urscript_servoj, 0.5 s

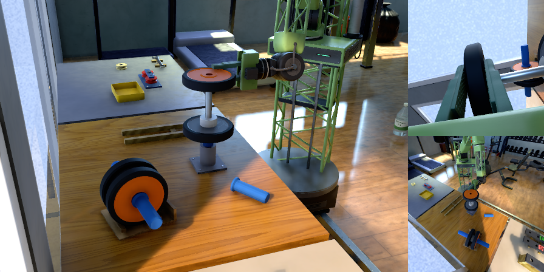R joints -15 52 110 -123 80 75, 976 41 277, 76 -65 1, 1 0 -100, 26. Torso joints 726. Base. Camera 2012 652 664, -76 -47 -44, -53 85 1
servoj([-0.2640, 0.9015, 1.9176, -2.1439, 1.3981, 1.3023])
rq_move(192)
set_torso([0.726])
set_base([0.000, 0.000, 0.0000])

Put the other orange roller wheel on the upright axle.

servoj([-0.2643, 0.9126, 1.9171, -2.1455, 1.4055, 1.3129])
rq_move(253)
